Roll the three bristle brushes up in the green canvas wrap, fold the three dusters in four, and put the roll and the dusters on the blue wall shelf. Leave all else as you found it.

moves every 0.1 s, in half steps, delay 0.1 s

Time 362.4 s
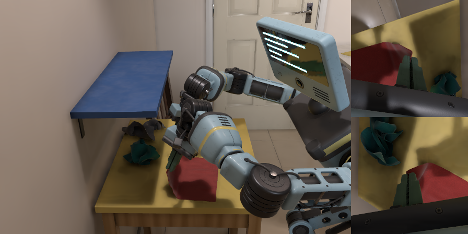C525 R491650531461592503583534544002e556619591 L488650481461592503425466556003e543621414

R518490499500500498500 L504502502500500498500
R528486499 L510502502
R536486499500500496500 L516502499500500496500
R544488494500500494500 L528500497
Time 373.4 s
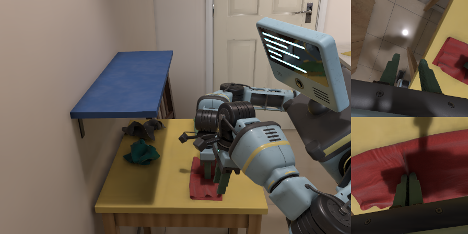C525 R519673500500600500511500599002e549627570 L521641444483598501490497600036e564617380

hold
R500508500500500500497
hold
R500506500
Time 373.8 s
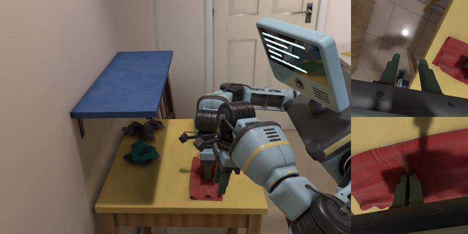C525 R519673500500600500511500599002e549627570 L521641444483598501490497600036e564617380

hold
hold
hold
R500506500500500500504
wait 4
R500506500500500500510
R500504500500500500507
hold
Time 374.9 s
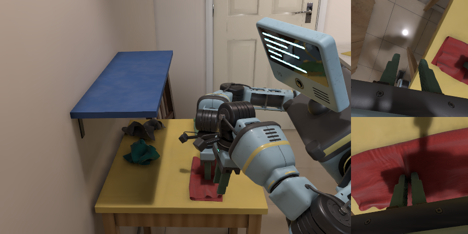C525 R519673500500600500511500599012e549627570 L521641443483598501490497600036e564617380

hold
hold
R500506500
R500506500500500498510
R500504500
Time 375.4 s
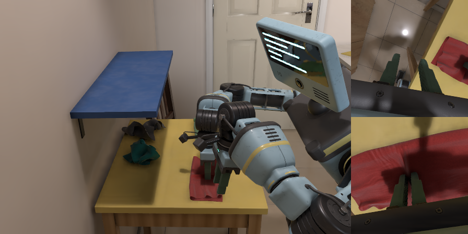C525 R519673500500600500511500599012e549627570 L521641444483598501490497600036e564617380

hold
hold
R498504502500500500509
hold
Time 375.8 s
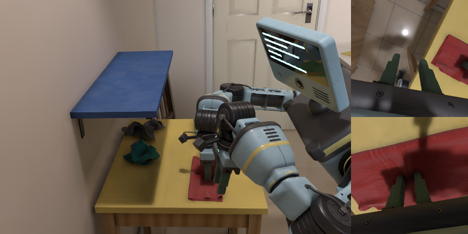C525 R519673500500600500511500599027e549627570 L521641444483598501490497600036e564617380

hold
R500504500
R500502500500500500508
hold
R500504502
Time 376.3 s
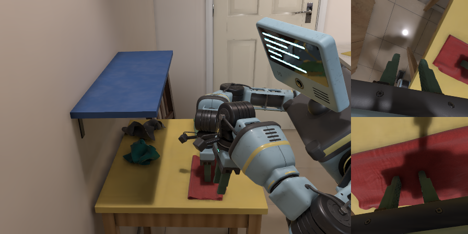C525 R519673500500600500511500599035e549627570 L521641444483598501490497600036e564617380

hold
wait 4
R498486502 L500502502
R498468504500500502500 L500502506500502498500
R502450510 L500504510500504496500
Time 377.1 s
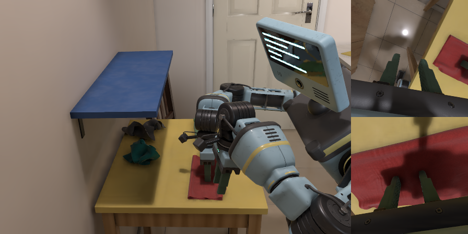C525 R519671500500600500511500599035e550626570 L521641444483599501491497600036e563617380

R507442522500500502500 L501508516500504496500
R512436544500500504500 L497514522500506494500
R519436563500498506500e518460561 L493516528498506494500
R523444577502498506500e527448575 L493518532498506494500
